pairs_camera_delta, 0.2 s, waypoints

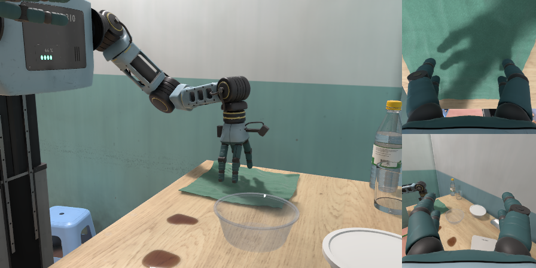R -168 -165 420, 93 0 37, 37 10 -93, 112, tips 19 -66 131, 19 66 131, -19 66 131, -19 -66 131. L 96 99 985, 5 98 19, -41 19 -89, 112, tips 19 66 131, 19 -66 131, -19 -66 131, -19 66 131. Camera 352, 1 -98 -22

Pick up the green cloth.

R: position x=+0 y=+0 z=+0 rotation rx=-0.1 ry=+0.0 rz=-0.1 | L: position x=-1 y=+18 z=+3 rotation rx=+1.6 ry=-1.2 rz=+3.4 thumb thumb_x=+0 thumb_y=+0 thumb_z=+0 ring ring_x=+0 ring_y=+0 ring_z=+0
